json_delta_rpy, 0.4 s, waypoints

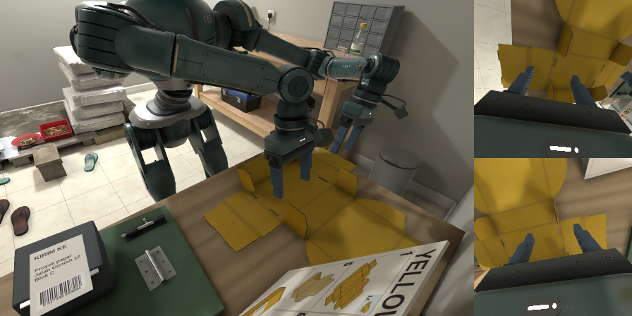R 571 -37 934, 21 1 -98, 0 -100 -1, 78. L 552 196 923, -1 -29 -96, 0 -96 29, 73. Base. Camera 797 -393 1286, -61 53 -59, 64 77 3

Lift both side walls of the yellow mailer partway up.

{"right": {"position": {"x": -56.7, "y": -86.7, "z": -20.0}, "rotation": {"roll": 1.3, "pitch": 11.4, "yaw": 0.2}, "grip": 1.00}, "left": {"position": {"x": -42.7, "y": 48.6, "z": -36.3}, "rotation": {"roll": 15.2, "pitch": 0.5, "yaw": 0.1}, "grip": 1.00}}
